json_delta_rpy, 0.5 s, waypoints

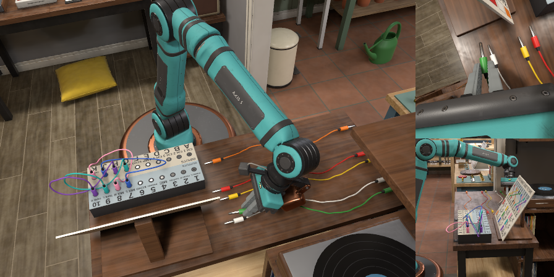R 657 316 897, 8 -47 -88, -99 -16 0, 13. Camera 1148 280 1726, -67 -7 -74, -5 100 -6

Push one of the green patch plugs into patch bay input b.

{"arm": {"position": {"x": -97.7, "y": -52.8, "z": 52.3}, "rotation": {"roll": 21.2, "pitch": 3.2, "yaw": -25.0}, "grip": 0.00}}
